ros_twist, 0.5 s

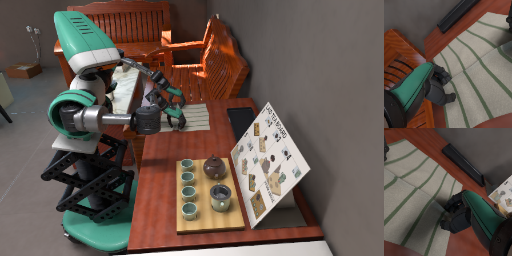R 460 88 15, 0 1 -100, 100 -2 0, 32, tips 15 21 125, 21 68 126, 4 69 125, -12 68 122, -28 69 109. L 464 303 15, 1 0 -100, -100 2 -1, 33, tips 14 -20 125, 21 -68 126, 4 -68 125, -12 -68 121, -28 -72 110. Base. Camera 520 -1151 803, 2 84 -55, 100 -5 -4

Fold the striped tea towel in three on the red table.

right_twist: {linear: {x: 0.000, y: 0.000, z: 0.001}, angular: {x: -0.01, y: -0.01, z: 0.00}}
right_gripper: {position: 0.002}
right_thumb: {thumb_x: 0.003, thumb_y: 0.038, thumb_z: -0.011}
right_index: {index_x: -0.002, index_y: -0.022, index_z: -0.006}
right_middle: {middle_x: 0.000, middle_y: -0.010, middle_z: -0.002}
right_ring: {ring_x: 0.000, ring_y: -0.012, ring_z: 0.000}
right_little: {little_x: 0.002, little_y: -0.015, little_z: 0.000}
left_twist: {linear: {x: 0.000, y: 0.000, z: 0.000}, angular: {x: 0.00, y: 0.00, z: 0.00}}
left_gripper: {position: 0.000}
left_thumb: {thumb_x: 0.005, thumb_y: -0.049, thumb_z: -0.017}
left_index: {index_x: -0.002, index_y: 0.027, index_z: -0.010}
left_middle: {middle_x: 0.000, middle_y: 0.012, middle_z: -0.005}
left_ring: {ring_x: 0.000, ring_y: 0.016, ring_z: 0.001}
left_little: {little_x: 0.000, little_y: 0.012, little_z: -0.002}
cmd_vel: {linear: {x: 0.000, y: 0.000}, angular: {z: 0.000}}
